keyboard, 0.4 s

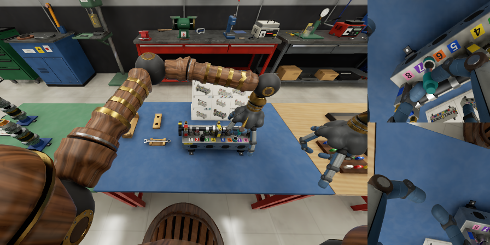R 560 487 250, 0 100 0, -87 0 50, 20, tips 0 -20 163, 146 0 157, 0 20 163, -146 0 157. L 285 519 384, -1 100 0, -99 -1 -16, 18, tips 0 19 162, 116 0 177, 0 -18 162, -116 0 177. Base. Head 10 48. Camera 684, 0 75 66, 100 0 0

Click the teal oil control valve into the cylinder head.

L> d1 f11 s1 x15
